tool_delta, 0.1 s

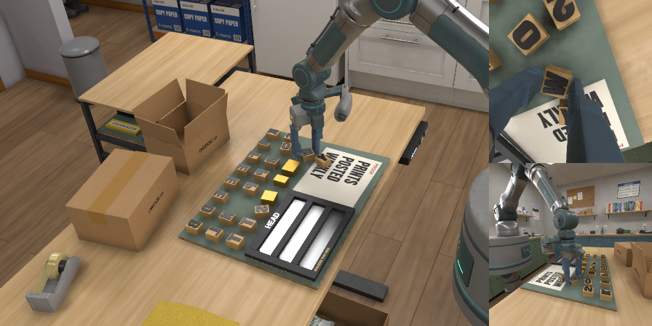R 101 946 1236, 0 100 0, 96 0 27, 40. Base. Camera 982, -6 62 78, 99 10 0

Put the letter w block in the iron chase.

R500499508500500500500 B500500500
